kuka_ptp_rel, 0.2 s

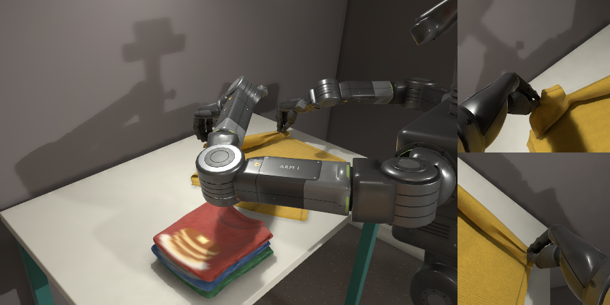R joints 86 46 -79 104 -143 67 -115, 624 -188 39, 22 0 -97, 97 0 22, 0, tips 16 39 125, 22 52 126, 6 49 126, -12 47 122, -27 49 110. L joints 92 31 -75 91 43 -76 60, 661 116 98, 18 0 -98, -98 0 -18, 0, tips 15 -41 125, 21 -53 126, 3 -47 125, -12 -47 122, -28 -49 109. Torso joints 178. Base. Camera -116 847 629, 61 -63 -48, -71 -70 3

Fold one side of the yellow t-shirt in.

R: PTP_REL {A1 -0.47, A2 0.36, A3 -0.12, A4 0.94, A5 -1.49, A6 -0.06, A7 0.89}
R: GRIP(0.3)
L: PTP_REL {A1 -0.46, A2 1.62, A3 -1.00, A4 4.27, A5 -2.01, A6 -0.38, A7 3.09}
